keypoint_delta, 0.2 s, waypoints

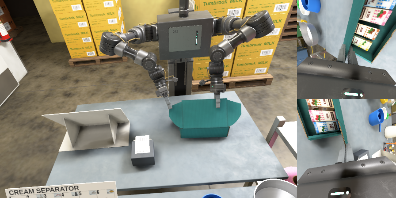R 55 719 795, 30 77 -57, -3 -59 -81, 2. L 317 724 786, -1 83 -56, 2 56 83, 9. Base. Camera 1685, -6 63 77, 100 9 0

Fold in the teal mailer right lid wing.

R500500499500498497500503504 L501499497499508517499503503 B500500500
